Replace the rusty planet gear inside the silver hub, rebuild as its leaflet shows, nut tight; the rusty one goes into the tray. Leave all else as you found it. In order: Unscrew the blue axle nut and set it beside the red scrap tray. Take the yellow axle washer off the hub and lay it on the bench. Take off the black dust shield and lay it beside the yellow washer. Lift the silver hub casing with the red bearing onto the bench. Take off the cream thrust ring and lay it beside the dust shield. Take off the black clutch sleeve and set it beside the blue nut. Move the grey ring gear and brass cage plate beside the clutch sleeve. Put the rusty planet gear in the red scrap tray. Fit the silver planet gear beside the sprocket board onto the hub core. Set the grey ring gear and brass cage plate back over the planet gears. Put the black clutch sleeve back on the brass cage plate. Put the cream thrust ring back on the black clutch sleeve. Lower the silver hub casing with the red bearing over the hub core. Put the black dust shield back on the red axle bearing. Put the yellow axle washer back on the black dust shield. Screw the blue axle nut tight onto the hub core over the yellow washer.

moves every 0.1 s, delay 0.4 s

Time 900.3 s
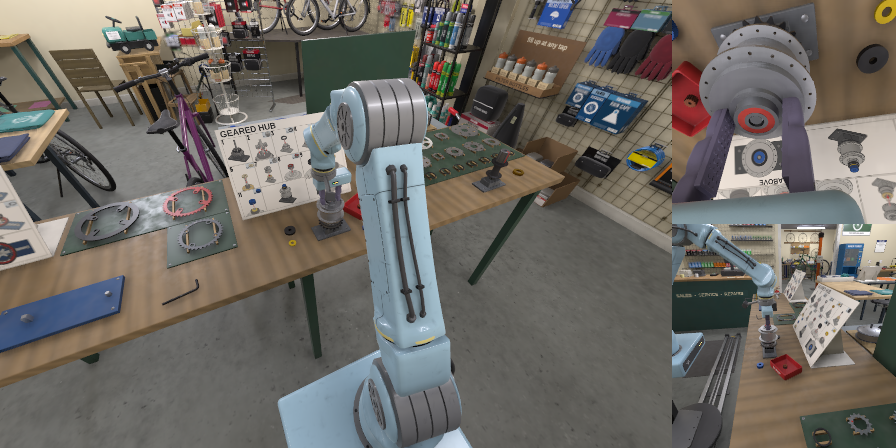C545 R489626399500600500409500458038e511535332

R500505500
R500504500
R500503500
hold
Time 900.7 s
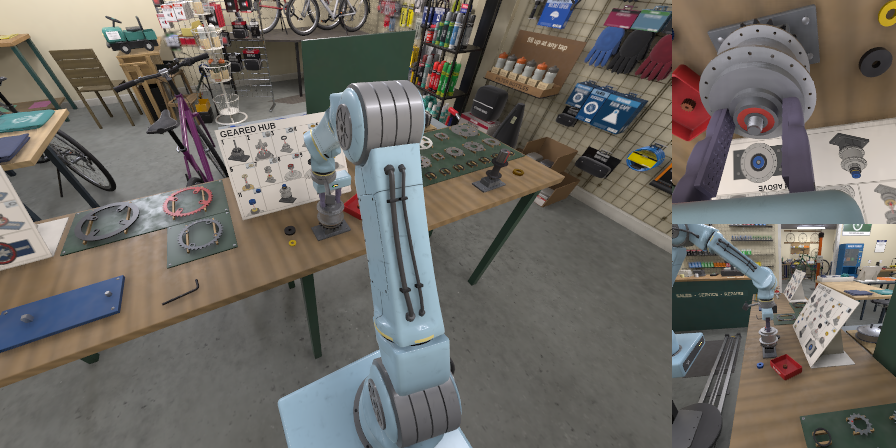C545 R489628399500600500409500458038e511536334

hold
R500501500500500500510
R499499499500500500508
R499492499
